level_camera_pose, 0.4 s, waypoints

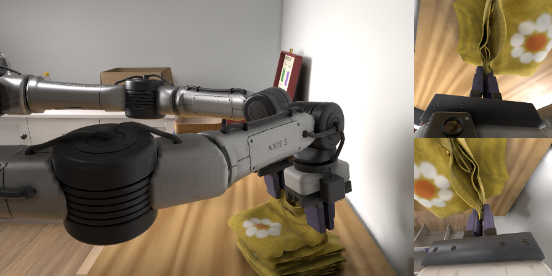R 191 309 486, 15 99 -4, 93 -13 34, 7. L 141 308 604, 14 99 -4, -93 12 -34, 5. Base. Camera 427, 0 31 95, 100 1 0
R548577372515599496593487534007 L535577401514599496407512466005 B500500500

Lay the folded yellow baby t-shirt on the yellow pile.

R550582372517598498593485535006 L537581402517599498407515466000
